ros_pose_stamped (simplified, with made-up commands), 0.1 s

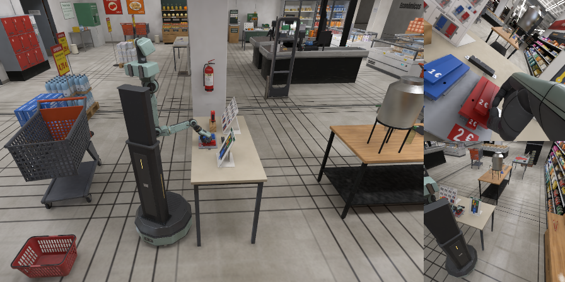R 376 -341 910, 0 0 -100, 37 -93 0, 0, tips 22 44 129, 25 65 131, 8 53 81, -13 50 72. Base. Camera -1429 -1126 2133, 79 32 -52, 37 -93 0
pose: {position: {x: 0.3762, y: -0.3407, z: 0.9097}, orientation: {x: -0.982, y: -0.188, z: -0.001, w: 0.001}}
gripper: {position: 0.0000}
thumb: {thumb_x: 0.0225, thumb_y: 0.0439, thumb_z: 0.1293}
index: {index_x: 0.0249, index_y: 0.0652, index_z: 0.1310}
middle: {middle_x: 0.0084, middle_y: 0.0530, middle_z: 0.0814}
ring: {ring_x: -0.0134, ring_y: 0.0502, ring_z: 0.0722}
base: {forward: 0.0000, left: 0.0000, turn_left: 0.000}

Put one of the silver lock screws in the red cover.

pose: {position: {x: 0.3763, y: -0.3403, z: 0.9072}, orientation: {x: -0.982, y: -0.188, z: -0.001, w: 0.001}}
thumb: {thumb_x: 0.0230, thumb_y: 0.0470, thumb_z: 0.1280}
index: {index_x: 0.0258, index_y: 0.0625, index_z: 0.1299}
middle: {middle_x: 0.0084, middle_y: 0.0524, middle_z: 0.0813}
ring: {ring_x: -0.0134, ring_y: 0.0503, ring_z: 0.0720}
base: {forward: 0.0001, left: 0.0000, turn_left: 0.000}
